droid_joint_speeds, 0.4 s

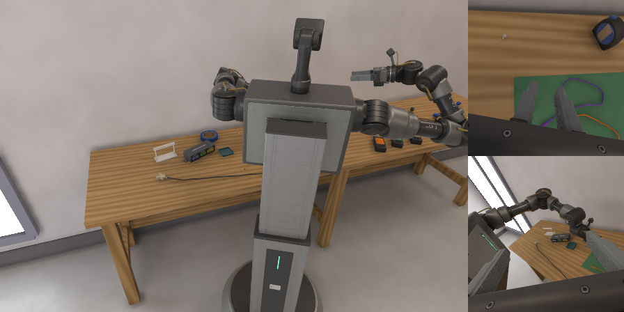R joints 37 69 8 138 -45 37 -64, 354 -225 560, 15 97 -19, 97 -19 -18, 110. L joints 85 17 -114 88 -62 -40 -5, 639 173 122, 56 14 -81, 25 -97 0, 26. Torso joints 832. Base. Camera -942 35 1007, 81 15 -57, 19 -98 0

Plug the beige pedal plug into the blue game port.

[-0.02, 0.00, 0.01, 0.00, 0.00, 0.00, -0.01, 0.00, 0.06, 0.51, -0.09, 0.24, 0.16, -0.05, -0.13, 0.77, 0.003, 0.000, 0.000, 0.000]
